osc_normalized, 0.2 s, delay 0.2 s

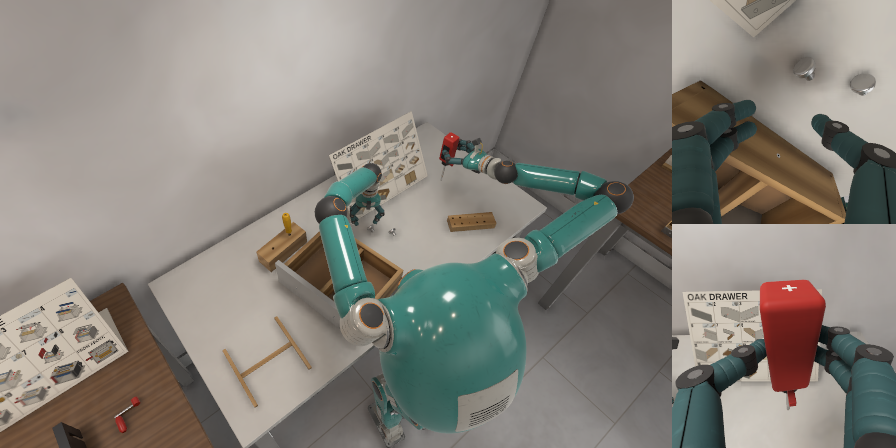R 550 -328 335, 92 26 -29, 28 -96 3, 34, tips 0 -21 142, 12 30 148, -12 30 148. L 536 -5 104, -7 7 -99, -39 -92 -4, 53, tips 0 35 145, 12 -34 147, -12 -35 146. Base. Camera -339 458 1403, 56 -22 -80, -38 -92 -2

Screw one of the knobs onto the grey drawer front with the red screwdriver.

[0.000, 0.000, 0.000, 0.000, 0.000, 0.000, 0.69, 0.000, 0.000, 0.000, 0.000, 0.000, 0.000, 0.000, 0.000, 0.000, 0.049, -0.071, -0.093, -0.031, -0.047, 0.233, 0.16, 0.000, 0.000, 0.000, 0.000, 0.000, 0.000, 0.000, 0.000, 0.000, 0.000, 0.000, 0.000]
